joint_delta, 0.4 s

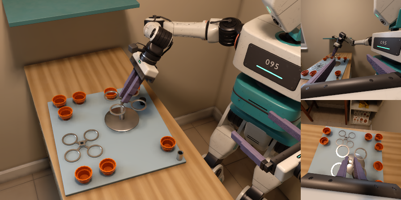R joints 71 61 -53 117 -119 102 67, 511 -340 160, 46 -18 -87, -38 -93 -1, 22. L joints 39 35 -11 98 -50 90 -44, 402 105 283, -25 -97 -7, -96 24 14, 128. Torso joints 310. Camera 1064 322 901, -54 -52 -66, -72 69 5

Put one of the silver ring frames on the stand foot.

R464569511516507453474478 L500500500501500500500500
